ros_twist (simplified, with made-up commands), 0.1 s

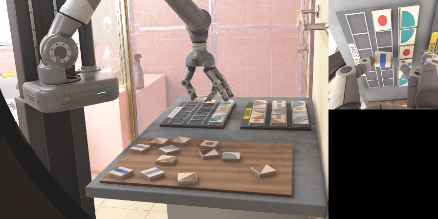R 186 507 74, 2 0 -100, 87 50 2, 43, tips 0 -35 176, 30 106 171, 0 31 178, -30 106 171. Base. Camera 1471 -527 472, -80 53 -26, 57 82 -6

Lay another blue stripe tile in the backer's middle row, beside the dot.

twist: {linear: {x: -0.083, y: 0.148, z: -0.058}, angular: {x: 0.05, y: -0.05, z: 0.44}}
gripper: {position: 0.028}
thumb: {thumb_x: 0.000, thumb_y: 0.000, thumb_z: 0.000}
index: {index_x: 0.000, index_y: 0.000, index_z: 0.000}
middle: {middle_x: 0.000, middle_y: 0.000, middle_z: 0.000}
ring: {ring_x: 0.000, ring_y: 0.000, ring_z: 0.000}
cmd_vel: {linear: {x: 0.000, y: 0.000}, angular: {z: 0.00}}
